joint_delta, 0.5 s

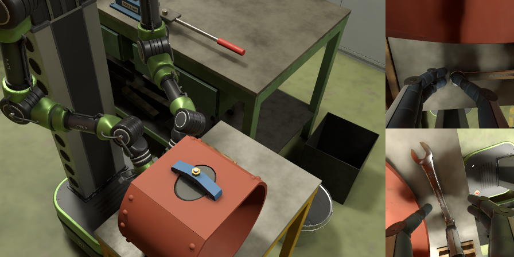R joints -21 -19 114 -20 -63 -141, 387 -126 66, -2 6 -100, -98 21 3, 67, tips 0 -42 146, 12 41 147, -12 41 147. L joints -28 -3 92 37 -72 99, 414 -18 18, 12 -2 -99, -16 -99 0, 9, tips 0 14 145, 12 -13 146, -12 -13 146. Torso joints 620. Base. Camera 980 -627 1169, -44 52 -73, 76 65 1

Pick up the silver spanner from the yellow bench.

R500500500500499499499t500500500i500500500m500500500 L500500494501504497492t500498500i500505500m500504500
